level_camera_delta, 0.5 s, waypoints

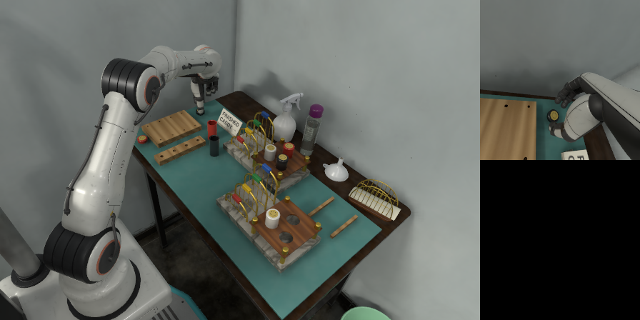R -129 747 1110, 0 100 1, -15 -1 99, 50, tips 21 31 177, 34 102 178, 9 102 178, -14 57 93, -30 55 85. Base. Camera 808, 3 69 73, 100 -5 0

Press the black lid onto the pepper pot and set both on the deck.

R501502500500500500501t500500500r500500499l501500500
